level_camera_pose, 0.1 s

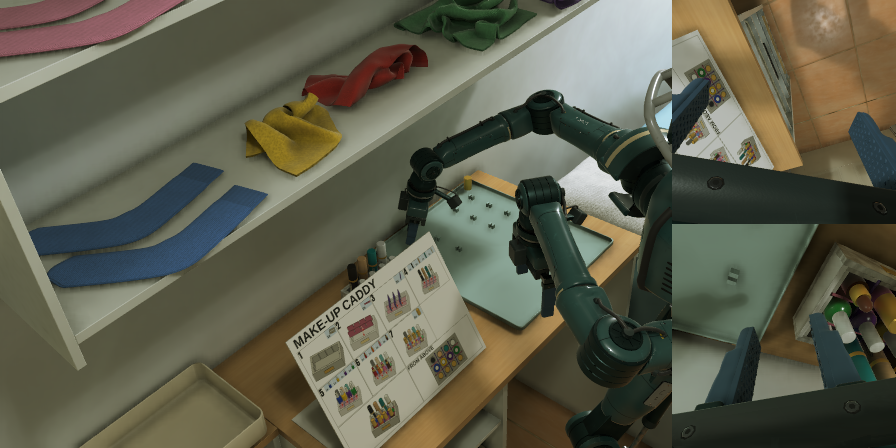R 41 1245 1557, -22 97 3, -15 0 -99, 40. L 244 1032 1100, 0 100 0, 19 0 -98, 110. Base. Camera 1362, -7 61 79, 99 12 0
R510811639478597503485500401040 L561758525500600500519500402110 B500500500

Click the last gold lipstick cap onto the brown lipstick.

R517812651479598505476500403040
